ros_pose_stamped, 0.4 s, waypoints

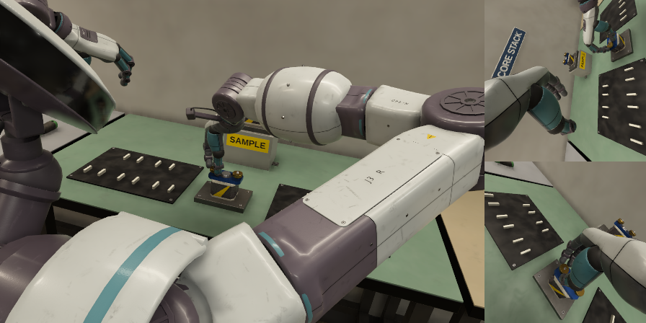R 724 -10 959, 0 -2 -100, 85 52 -1, 24, tips 17 36 152, 35 79 154, 9 82 154. L 685 297 1144, 50 27 -82, -65 75 -15, 68, tips 22 -14 154, 30 -102 155, 6 -102 155. Base. Camera -98 -341 1412, 86 27 -44, 34 -94 9
right_pose: {position: {x: 0.7236, y: -0.0098, z: 0.9588}, orientation: {x: 0.490, y: 0.872, z: -0.010, w: 0.005}}
right_gripper: {position: 0.0243}
right_thumb: {thumb_x: 0.0170, thumb_y: 0.0359, thumb_z: 0.1522}
right_index: {index_x: 0.0348, index_y: 0.0788, index_z: 0.1539}
right_middle: {middle_x: 0.0089, middle_y: 0.0823, middle_z: 0.1544}
left_pose: {position: {x: 0.6849, y: 0.2968, z: 1.1444}, orientation: {x: -0.355, y: 0.886, z: 0.035, w: 0.296}}
left_gripper: {position: 0.0676}
left_thumb: {thumb_x: 0.0218, thumb_y: -0.0141, thumb_z: 0.1535}
left_index: {index_x: 0.0298, index_y: -0.1020, index_z: 0.1550}
left_middle: {middle_x: 0.0060, middle_y: -0.1021, middle_z: 0.1547}
base: {forward: 0.0000, left: 0.0000, turn_left: 0.000}

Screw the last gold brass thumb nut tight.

right_pose: {position: {x: 0.7233, y: -0.0081, z: 0.9577}, orientation: {x: 0.326, y: 0.945, z: -0.004, w: 0.001}}
right_gripper: {position: 0.0256}
right_thumb: {thumb_x: 0.0200, thumb_y: 0.0349, thumb_z: 0.1530}
right_index: {index_x: 0.0338, index_y: 0.0808, index_z: 0.1539}
right_middle: {middle_x: 0.0089, middle_y: 0.0813, middle_z: 0.1544}
left_pose: {position: {x: 0.6848, y: 0.2979, z: 1.1443}, orientation: {x: -0.355, y: 0.886, z: 0.035, w: 0.296}}
left_gripper: {position: 0.0680}
left_thumb: {thumb_x: 0.0218, thumb_y: -0.0142, thumb_z: 0.1535}
left_index: {index_x: 0.0298, index_y: -0.1023, index_z: 0.1550}
left_middle: {middle_x: 0.0060, middle_y: -0.1028, middle_z: 0.1547}
base: {forward: -0.0001, left: 0.0002, turn_left: 0.001}
